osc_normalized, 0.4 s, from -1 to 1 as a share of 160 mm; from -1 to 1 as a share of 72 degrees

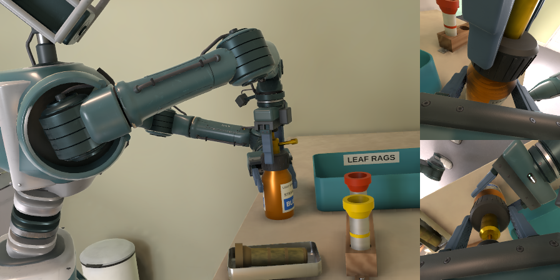R 508 -6 975, 0 1 -100, 72 69 0, 65. L 507 -8 900, -24 -91 -35, -97 26 1, 72. Base. Camera 15 -1061 1280, 30 93 -21, 94 -32 -11

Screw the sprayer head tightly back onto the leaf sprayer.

[0.000, 0.000, 0.000, 0.000, 0.000, -0.195, -0.01, 0.000, 0.000, 0.000, 0.000, 0.000, 0.000, -0.13, 0.000, 0.000, 0.000]
